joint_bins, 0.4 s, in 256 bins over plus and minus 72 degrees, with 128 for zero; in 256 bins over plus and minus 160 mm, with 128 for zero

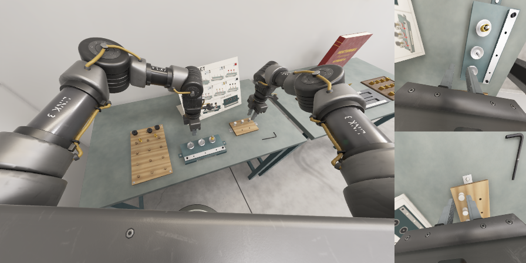R joints 89 14 -128 40 -62 28 14, 677 -307 57, 0 0 -100, -94 -33 0, 29. L joints 95 2 -113 85 -67 7 98, 524 34 99, 1 0 -100, -97 -25 -1, 28. Torso joints 810. Base. Camera 124 3 646, 59 2 -81, 3 -100 0

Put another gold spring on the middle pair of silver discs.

129 128 128 129 127 128 128 67 130 150 121 141 134 124 111 64 124 128 128 128
